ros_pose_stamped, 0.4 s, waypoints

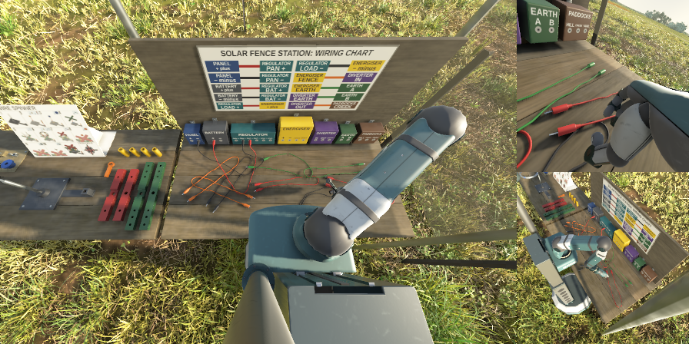R 312 -235 56, 33 10 -94, 30 -95 0, 19, tips 17 23 106, 17 71 108, 6 43 75. Base. Head 0 64. Camera 2 173 899, 44 0 -90, 0 -100 0
pose: {position: {x: 0.3121, y: -0.2349, z: 0.0560}, orientation: {x: -0.973, y: -0.149, z: -0.172, w: 0.027}}
gripper: {position: 0.0185}
thumb: {thumb_x: 0.0172, thumb_y: 0.0234, thumb_z: 0.1065}
index: {index_x: 0.0167, index_y: 0.0706, index_z: 0.1081}
middle: {middle_x: 0.0060, middle_y: 0.0433, middle_z: 0.0748}
base: {forward: 0.0000, left: 0.0000, turn_left: 0.000}
head: {pan: 0.001, tilt: 1.116}

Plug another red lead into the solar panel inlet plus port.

pose: {position: {x: 0.3549, y: -0.2138, z: 0.0202}, orientation: {x: -0.962, y: -0.210, z: -0.170, w: 0.038}}
gripper: {position: 0.0099}
thumb: {thumb_x: 0.0171, thumb_y: 0.0274, thumb_z: 0.1065}
index: {index_x: 0.0175, index_y: 0.0610, index_z: 0.1082}
middle: {middle_x: 0.0058, middle_y: 0.0432, middle_z: 0.0751}
